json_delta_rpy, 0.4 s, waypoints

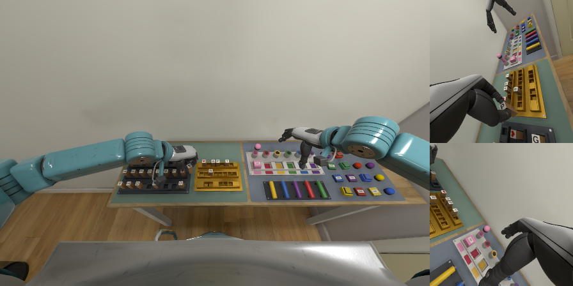R 399 -272 202, 0 -1 -100, 96 30 0, 96, tips 15 -12 123, 21 106 124, 4 106 125. L 379 99 129, 0 0 -100, -61 79 0, 3, tips 15 -34 124, 16 -60 125, 7 -44 64. Base. Head 0 53. Camera 115 0 625, 61 0 -80, 0 -100 0

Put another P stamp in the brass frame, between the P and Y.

{"left": {"position": {"x": 24.0, "y": -48.8, "z": -0.4}, "rotation": {"roll": 0.0, "pitch": 0.1, "yaw": 17.9}, "grip": 0.00, "thumb": {"thumb_x": 1.9, "thumb_y": -12.1, "thumb_z": -3.2}, "index": {"index_x": 1.4, "index_y": 10.9, "index_z": -3.9}, "middle": {"middle_x": 0.0, "middle_y": -1.0, "middle_z": -1.6}}}
